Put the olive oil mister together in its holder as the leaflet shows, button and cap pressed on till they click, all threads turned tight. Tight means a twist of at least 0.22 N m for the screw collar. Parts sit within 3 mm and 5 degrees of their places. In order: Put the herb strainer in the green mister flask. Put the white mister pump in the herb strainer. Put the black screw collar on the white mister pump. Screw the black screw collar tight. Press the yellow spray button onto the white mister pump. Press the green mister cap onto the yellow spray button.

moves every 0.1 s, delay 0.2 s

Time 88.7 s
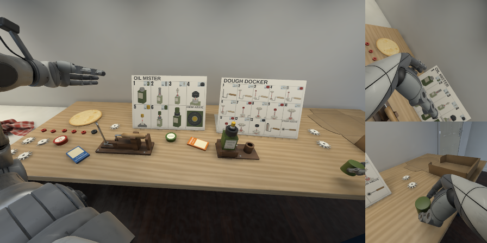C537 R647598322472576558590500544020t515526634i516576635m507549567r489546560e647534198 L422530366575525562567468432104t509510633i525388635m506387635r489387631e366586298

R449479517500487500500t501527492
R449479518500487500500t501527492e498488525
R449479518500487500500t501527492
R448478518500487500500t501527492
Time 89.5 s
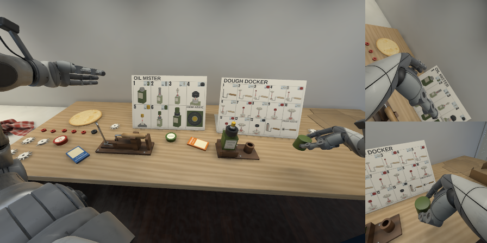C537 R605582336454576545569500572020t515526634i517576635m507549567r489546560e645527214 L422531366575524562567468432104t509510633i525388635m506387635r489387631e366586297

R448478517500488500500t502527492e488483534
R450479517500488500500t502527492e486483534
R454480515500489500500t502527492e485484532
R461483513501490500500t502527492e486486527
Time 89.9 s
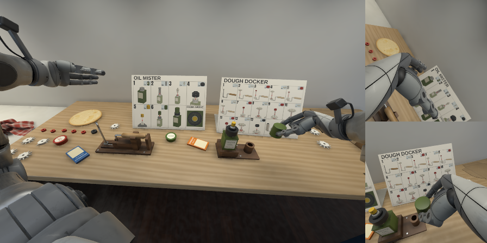C537 R581572344446577534553500585020t515526634i517576635m507549567r489546560e639517231 L422531366575524562567468432104t509510633i525388635m506387635r489387631e366586297

R473487509501493500500t502527492
R483492505500495501500t502527492
R493496501t502527492
R498498499t502527492
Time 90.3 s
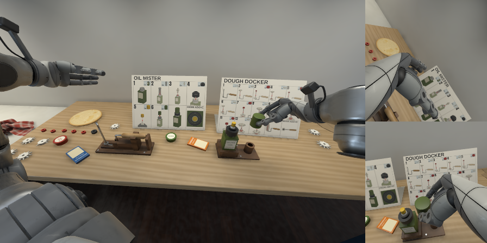C537 R567567349442577528543500590020t515526634i517576635m507549567r489546560e635513239 L422531365575524562567468432104t509510633i525388635m506387635r489387631e366586297

Rt502527492
R500499498501500500500t502527492
Rt502527492
Rt502527492
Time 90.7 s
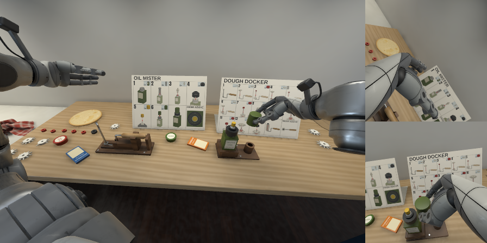C537 R564566349441576526541500591020t515526634i517576635m507549567r489546560e634513240 L422531365575524562567468432104t509510633i525388635m506387635r489387631e366586297

Rt502527492
Rt502527492
R501499498t502527492
R502499498t502527492
Rt502527492
Rt502527492
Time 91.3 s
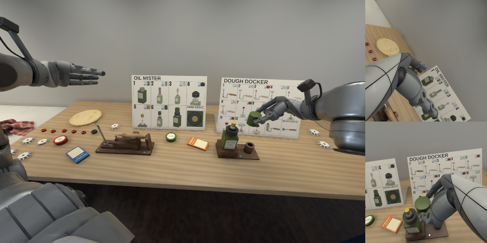C537 R565566349441576527541500591020t515526634i517576635m507549567r489546560e635513240 L422531365575524562567468432104t509510633i525388635m506387635r489387631e366586297

Rt502527492
Rt502527492
R498499500499500500500t502527492
R495499502498500501500t502527492
R489500506496500502500t502527492
R483501510493500503500t502527492
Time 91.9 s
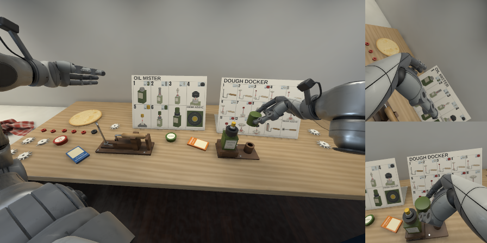C537 R564566350441576525541501591020t515526634i517576635m507549567r489546560e634512241 L422531365575524562567468432104t509510633i525388635m506387635r489387631e366586297

R477501513491500504500t503527492
R476500514491501504500t503527492e475481527
R480500512493501503500t503527492e477484523
R486499507495500502500t503527492
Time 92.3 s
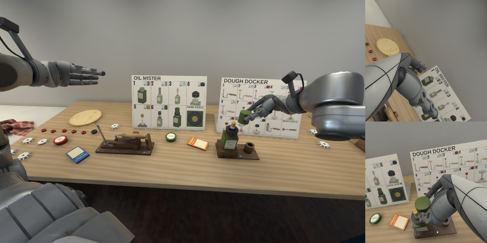C537 R555567355436575517540514590020t515526634i517576635m507549567r489546560e626506250 L422531365575525562567468432104t509510633i525388635m506387635r489387631e366586297

R493503503497500501500t503527492
R498509500t503527492
R500513499t503527492
R500513499t503527492
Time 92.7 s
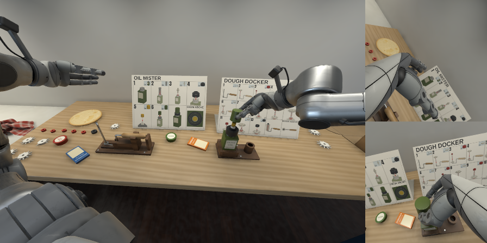C537 R551568357435575513540520589020t515526634i517576635m507549567r489546560e622503254 L422531365575524562567468432104t509510633i525388635m506387635r489387631e366586297

R500510499t503527492
R500507498t503527492
R501505498t503527492
R501504498t503527492
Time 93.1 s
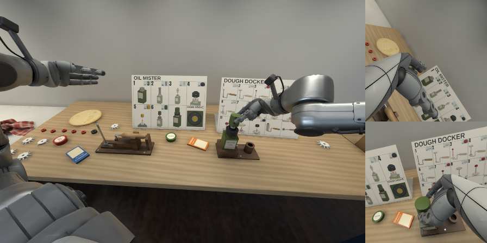C537 R551573357435575513540520589020t515526634i517576635m507549567r489546560e623508256 L422531365575524562567468432104t509510633i525388635m506387635r489387631e366586297

R500503497t503527492
R499502496t503527492
R499501495503500499500t503527492
R498501493508500497500t503527492
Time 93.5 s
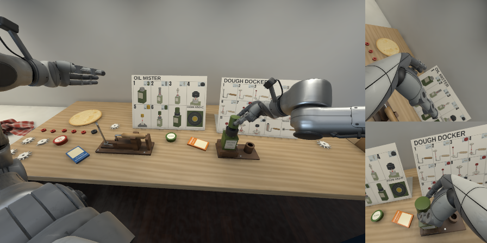C537 R551575357435575513540520589020t515526634i517576635m507549567r489546560e624510256 L422531365575524562567468432104t509510633i525388635m506387635r489387631e366586297

R498502493511500495500t503527492
R498502494512500495500t503527492
R499502496509500497500t503527492
R500501498505500499500t503527492
